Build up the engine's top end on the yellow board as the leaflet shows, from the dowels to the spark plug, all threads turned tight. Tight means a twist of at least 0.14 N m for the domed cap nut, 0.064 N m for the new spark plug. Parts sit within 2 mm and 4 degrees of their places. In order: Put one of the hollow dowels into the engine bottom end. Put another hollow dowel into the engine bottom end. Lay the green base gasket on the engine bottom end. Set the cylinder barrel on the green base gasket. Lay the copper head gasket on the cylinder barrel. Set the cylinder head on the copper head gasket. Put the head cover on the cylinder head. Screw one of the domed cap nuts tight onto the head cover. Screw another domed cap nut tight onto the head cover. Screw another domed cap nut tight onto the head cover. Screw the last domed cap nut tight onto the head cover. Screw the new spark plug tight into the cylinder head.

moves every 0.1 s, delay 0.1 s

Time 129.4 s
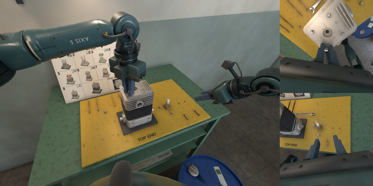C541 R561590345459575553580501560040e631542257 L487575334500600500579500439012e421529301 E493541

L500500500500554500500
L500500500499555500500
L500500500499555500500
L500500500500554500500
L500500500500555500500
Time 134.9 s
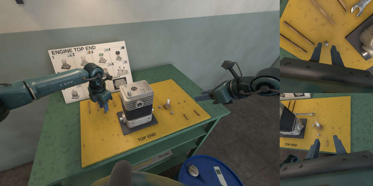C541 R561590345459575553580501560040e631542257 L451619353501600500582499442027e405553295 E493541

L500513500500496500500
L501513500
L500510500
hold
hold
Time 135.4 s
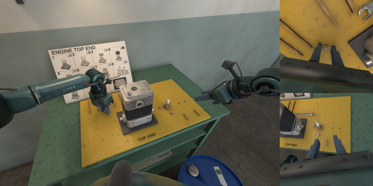C541 R561590345459575553580501560040e631542257 L451625353501600500585499447027e406556295 E493541

hold
hold
L500500501500500500479
hold
hold
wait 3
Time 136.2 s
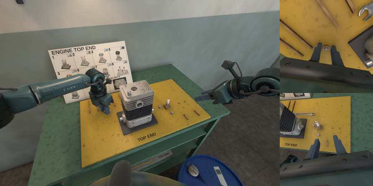C541 R561590345459575553580501560040e631542257 L451625353501600500585499447024e406556295 E493541

hold
hold
L499498500500499500500
L498491500500496500500
L496482501500491500500
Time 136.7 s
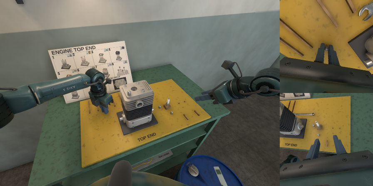C541 R561590345459575553580501560040e631542257 L451625353501600500585499448012e406556295 E493541

L494474502500484500500e494483500
L493469502500477500500e494482500
L494460503500470500500
L497453503500465500500
L504448503500462500500
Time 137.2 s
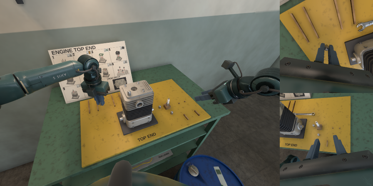C541 R561590345459575553580500560040e631542257 L448608354501600500599499485012e403549294 E493541

L513448502499459500500
L523450500499458500500
L531454499499458501500
L538460498500458500500
L543465498500458500500
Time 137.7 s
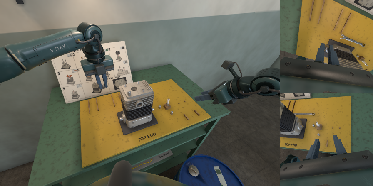C541 R562590345460575553580500560040e631542257 L459582355500600500583500556012e409536298 E493541

L547472497500458500500
L550477496500458500500
L549484496500461500500
L545490496500465500500
L537499496500470500500
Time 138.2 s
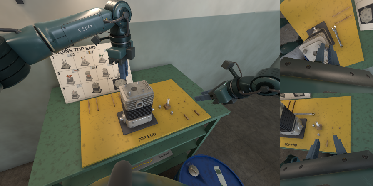C541 R561590345460575553580500560040e631542257 L483569353500600499524500597012e428528302 E493541

L528505497500476499500
L519507499500483499500
L511506499500489500500
L505504499500494500500
hold
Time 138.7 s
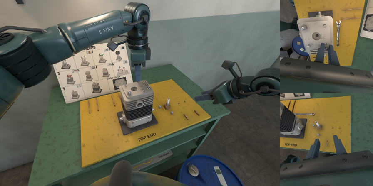C541 R561590345459575553580501560040e631542257 L495572352501600499490501599012e439528303 E493541

hold
hold
L499502501
L498504502
L498504501
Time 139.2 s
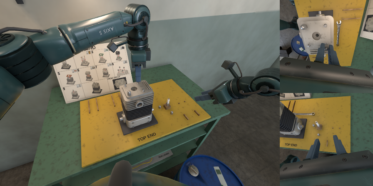C541 R561590345459575553580501560040e631542257 L495572352501600499489501599012e439528303 E493541

L499504500501500501500
L499505500
L499506500500504500500
R500500500 L499504501499523500500
L499502501500544500500
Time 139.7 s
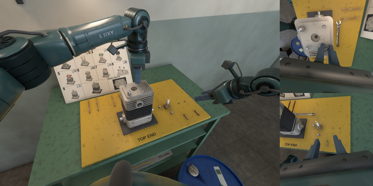C541 R561590345459575553580501560040e631542257 L494574352501600500495500600012e438530304 E493541

L499502502500555501500
L500502502500557501500
L500502502500557500500
L500502502500557500500
L500502502500558501500
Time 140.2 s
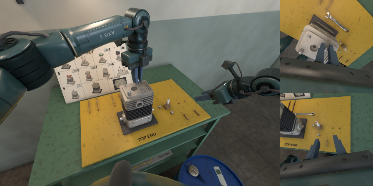C541 R562590345459575553580500560040e631542257 L495574353501600500580500560012e439530304 E493541

L500502502500558500500
L501502502500557500500
L501502501500557500500
L501502501500558500500
L501502501500558500500
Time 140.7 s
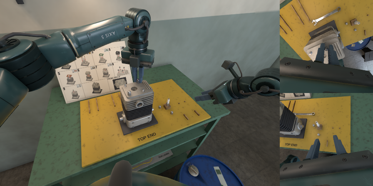C541 R562590345459575553580500560040e631542257 L495574353500600500588500453012e440531304 E493541

L501502501500558500500
L501502501500557500500
L501502500500557500500
L501502500500558500500
L501502500500558500500
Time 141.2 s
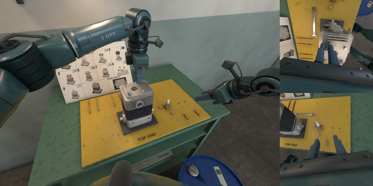C541 R562590345459575553580500560040e631542257 L495575352500600500515500401012e440531304 E493541

L501502500500558500500
L500502500500558500500
L500502500500558500500
L500502500500557500500
L500502500500557500500
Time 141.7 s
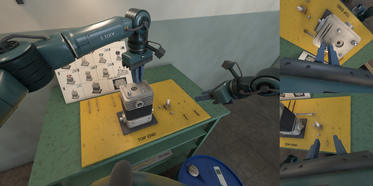C541 R562590345459575553580500560040e631542257 L495575352501600500423501437012e439531304 E493541

L499502500500558501500
L499502500500554501500
L500502500500535500500
L500502500
hold
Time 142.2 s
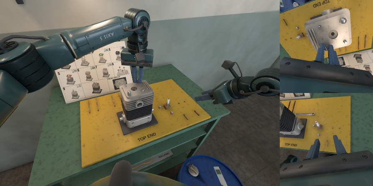C541 R562590345459575553580500560040e631542257 L495575352501600500401501513012e439532304 E493541

hold
L500502501500499500510
L500502502500496500508
L501501502500489500500
L501500500500480500500
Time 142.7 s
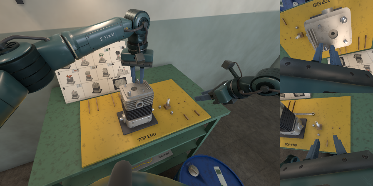C541 R562590345459575553580501560040e631542257 L495575352501600500400501509020e439532304 E493541

L500499500500466500500
L499499500500454500500
L500500500500448500500
L500500500500446500500
L500500500500446500500
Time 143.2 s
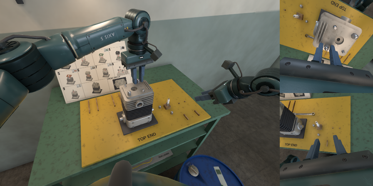C541 R562590345459575553580501560040e631542257 L495575352500600500420500440020e439532304 E493541

L500499500500446500500
L500500500501446500500
L500500500501446500500
L500500500500446500500
L500500500500446499500
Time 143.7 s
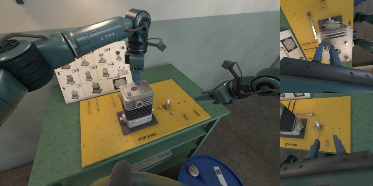C541 R562590345459575553580501560040e631542257 L495575352500600500506500400020e439531304 E493541

L500500500500447499500
L500500500500447500500
L500500500500446500500
L500500500500446500500
L500499500500446500500
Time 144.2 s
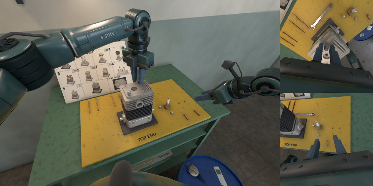C541 R562590345459575553580501560040e631542257 L495575352500600500586500449020e439530304 E493541

L500499500500446500500
L500500500500446500500
L500500500500447500500
L500500500500447500500
L500500500500449500487
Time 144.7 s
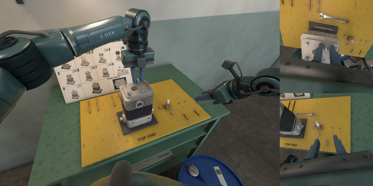C541 R562590345459575553580501560040e631542257 L495575352501600500591500542020e439530304 E493541

L500500500500466500500
L500500500500486500500
L500500500500504500500
L500500500500518500500
L500500500500534500500
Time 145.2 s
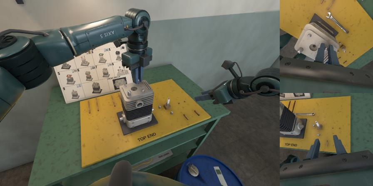C541 R562590345459575553580501560040e631542257 L495575352500600499572500570012e439529304 E493541

L500500500500547500500
L500500500500553500500
L500500500500554500500
L500500500500555500500
L500500500500555500500
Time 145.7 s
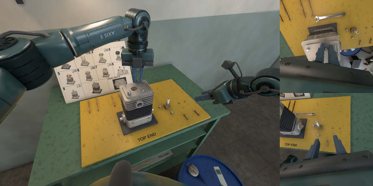C541 R562590345459575553580501560040e631542257 L495575352500600500598499480012e439530304 E493541

L500500500500555500500
L500500500500555500500
L500500500500555500500
L499500500500555500500
L499500501500554500500
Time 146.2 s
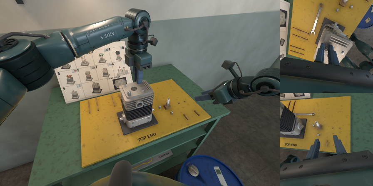C541 R562590345459575553580501560040e631542257 L495575352501600500545500411012e439531304 E493541

L499500501500554501500
L499500501500555500500
L499500501500555500500
L499500501500554500500
L499500501500554500500
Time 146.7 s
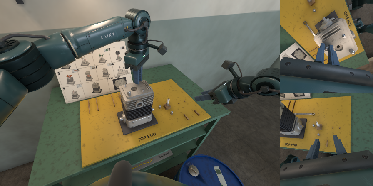C541 R562590345459575553580501560040e631542257 L495575352501600500450500413012e439531304 E493541

L499500501501555500500
L500500501500555500500
L500500502500555500500
L500500502500551500500
L500500502501533500500
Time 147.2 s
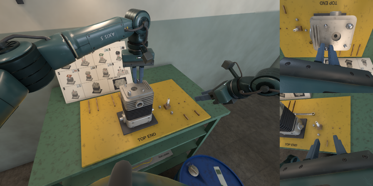C541 R562590345459575553580500560040e631542257 L495575352501600499400501503012e439532304 E493541

hold
hold
hold
L500500502501498500510
L500500502501494500508
L500500501500488500500
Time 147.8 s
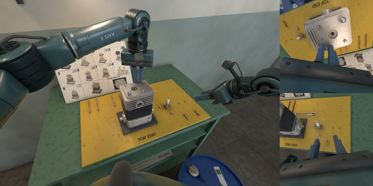C541 R562590345459575553580500560040e631542257 L495575352500600500401501514014e439532304 E493541

L500499500500480500500
L500499500500466500500
L500500500500453500500
L500501500500447500500
L500500500501446500500
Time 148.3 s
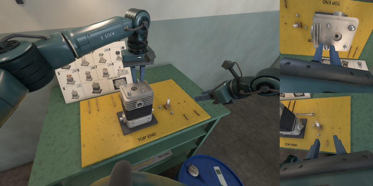C541 R562590345459575553580501560040e631542257 L495575352500600500406500465020e439531304 E493541

L500500500501447500500
L500500500500446500500
L500500500500446499500
L501500500500446499500
L500500500500447500500
